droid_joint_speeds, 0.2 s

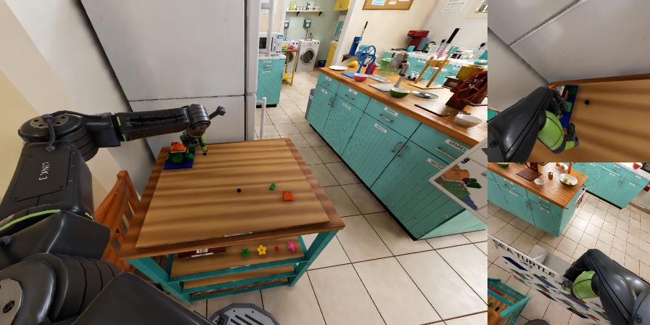R joints 134 51 -86 45 -105 113 -129, 477 -504 1290, 7 41 -91, 54 -78 -32, 0, tips 14 40 124, 19 53 126, 3 54 126, -13 52 121, -27 52 109. L joints 103 61 -109 96 58 -85 107, 540 426 943, 11 -4 -99, -39 -92 0, 15, tips 17 -26 107, 17 -68 107, 7 -44 74, -10 -40 66, -21 -39 59. Torso joints 382. Base. Head 24 41. Camera 100 33 1359, 69 30 -66, 40 -92 0

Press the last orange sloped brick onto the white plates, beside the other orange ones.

[0.00, 0.00, 0.00, 0.00, 0.00, 0.00, 0.00, 1.00, 0.000, 0.000, 0.000, 0.000, -0.008, -0.005, 0.000, 0.000, 0.000, 0.000, 0.000, 0.000, 0.000, 0.000, 0.000, -0.02, 0.04, 0.06, 0.30, -0.03, 0.23, -0.39, 0.84, 0.000, 0.000, 0.000, 0.000, 0.000, 0.000, 0.000, 0.000, 0.000, 0.000, 0.000, 0.000, 0.000, 0.000, 0.000, 0.000, 0.000, 0.000, 0.00, 0.00, 0.00]
